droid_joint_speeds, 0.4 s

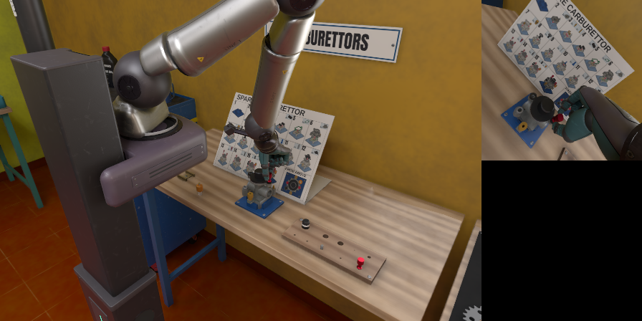R joints 63 61 31 130 -16 -25 -50, 388 -91 131, 0 0 -100, 97 26 0, 10, tips 16 28 124, 16 61 126, 7 45 69, -10 42 62, -22 41 56. Torso joints 913. Base. Camera -316 -592 657, 66 58 -48, 65 -76 -2

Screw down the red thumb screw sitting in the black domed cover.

[0.00, 0.00, 0.00, 0.00, 0.00, 0.00, 0.00, 0.99, -0.028, 0.021, -0.002, 0.027, -0.018, -0.002, 0.000, 0.000, 0.000, 0.000, 0.000, 0.000, 0.000, 0.000, 0.000, 0.000, 0.000, 0.000, 0.000]
